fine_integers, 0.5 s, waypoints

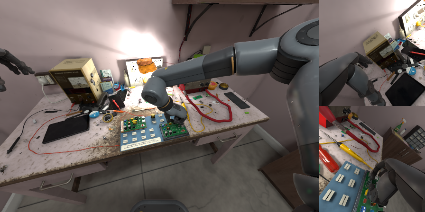R 459 -76 55, 1 4 -100, 8 -100 -4, 3, tips 17 33 108, 25 59 109, 6 45 64, -13 42 56. L 468 500 284, -1 0 -100, -98 -20 1, 96, tips 17 13 122, 29 -106 123, 6 -107 125, -18 -107 121. Base. Head 0 43. Camera 133 0 465, 73 0 -68, 0 -100 0
45880,-7567,5533,-30990,-1166,-134,254,1715,3285,10793,2503,5887,10881,560,4492,6363,-1348,4197,5649,46767,49963,28363,24338,-19770,-26,9600,1687,1270,12194,2906,-10603,12347,560,-10695,12458,-1799,-10700,12100,0,0,0,-8,7510

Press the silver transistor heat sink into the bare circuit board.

45895,-7537,5016,-30987,-1165,-118,0,1830,3874,10537,2502,5322,10610,560,4501,6365,-1327,4122,5698,46795,49959,28347,24336,-19769,-31,9600,1687,1270,12194,2906,-10602,12347,560,-10695,12458,-1799,-10700,12100,6,1,0,-5,7509
